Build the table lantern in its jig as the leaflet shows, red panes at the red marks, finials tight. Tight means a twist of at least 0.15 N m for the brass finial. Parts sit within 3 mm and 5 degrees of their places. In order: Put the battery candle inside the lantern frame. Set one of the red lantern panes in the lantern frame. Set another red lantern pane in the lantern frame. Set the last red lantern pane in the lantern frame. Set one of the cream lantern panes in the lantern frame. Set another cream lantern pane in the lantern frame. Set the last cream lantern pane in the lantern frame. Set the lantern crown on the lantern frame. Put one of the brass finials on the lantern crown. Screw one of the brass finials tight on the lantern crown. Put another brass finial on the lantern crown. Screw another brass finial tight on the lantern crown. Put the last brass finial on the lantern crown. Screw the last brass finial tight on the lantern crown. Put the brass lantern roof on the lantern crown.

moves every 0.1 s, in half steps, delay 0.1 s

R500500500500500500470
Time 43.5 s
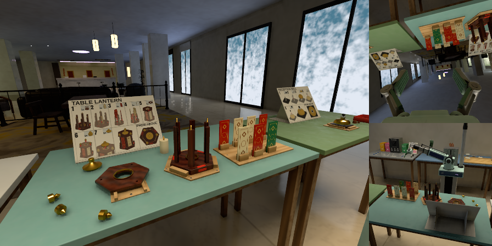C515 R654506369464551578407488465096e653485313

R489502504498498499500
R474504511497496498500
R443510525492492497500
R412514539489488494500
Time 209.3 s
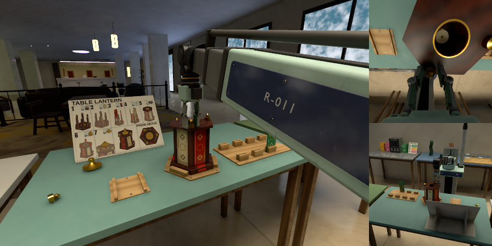C515 R506542398500600500581500559033e514491375

R500500500500352500500
R500500500500352500500
R500500500500352500500
R500500500500352500500
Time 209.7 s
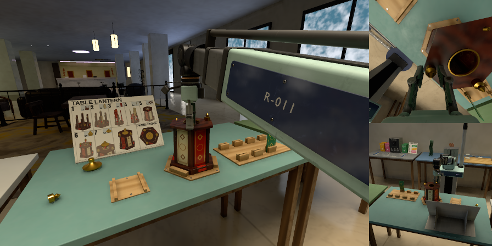C515 R506542398500600500511500599033e514491375

R500500500500352500500
R500500500500352500500
R500500500500352500500
R500500500500354500500
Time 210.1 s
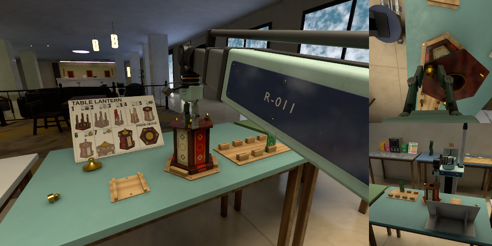C515 R506542398500600500433500574033e514491375

R500500500500354500500
R500500500500360500500
R500500500500398500500
R500500500500450500485
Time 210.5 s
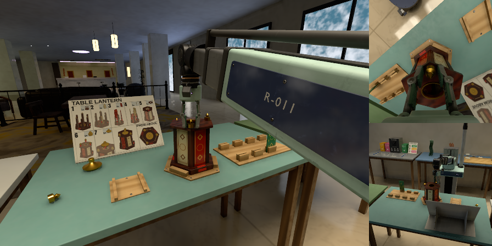C515 R506542398500600500400500503033e514491375

R500500500500524500500
R500500500500586500500
R500500500500624500500
R500500500500640500500
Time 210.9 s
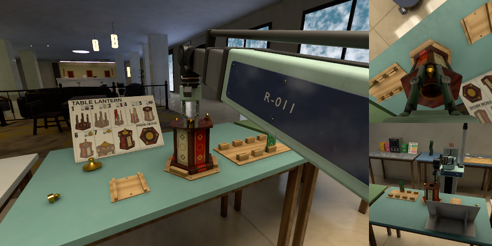C515 R506542398500600500401500517024e514491375

R500500500500646500492
R500500500500648500500
R500500500500648500500
R500500500500648500500
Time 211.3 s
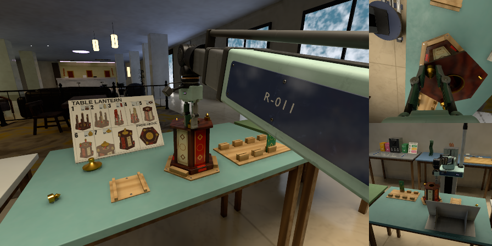C515 R506542398500600500445500584024e514491375

R501500498500648500500
R501500498500648500500
R501500498500648500500
R501500498500648500500
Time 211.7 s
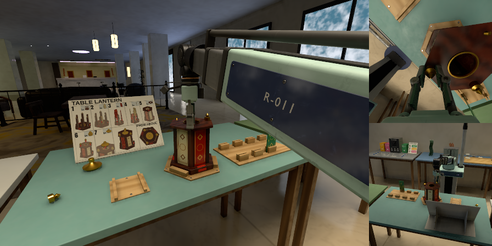C515 R506542398500600500525500597024e514491375

R501500498500648500500
R501500498500646500500
R501500498500646500500
R501500498498648499500
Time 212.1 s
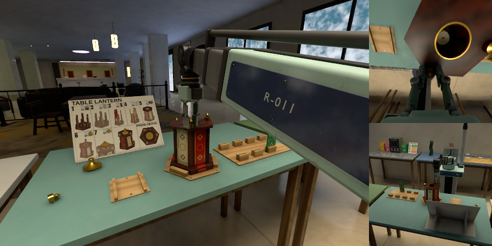C515 R506542399500600500589500546024e514491375

R501500498498648499500
R500500497500648500500
R500500497500648500500
R500498497500648500500
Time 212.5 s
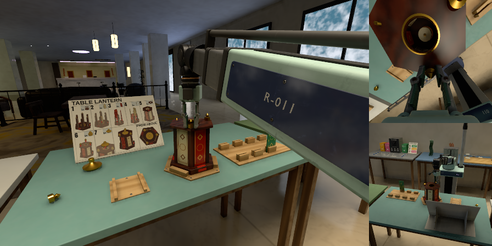C515 R506542399500600500594500465024e514491376

R500498497500648500500
R500498497500648500500
R500498497499646502500
R498498499499646502500
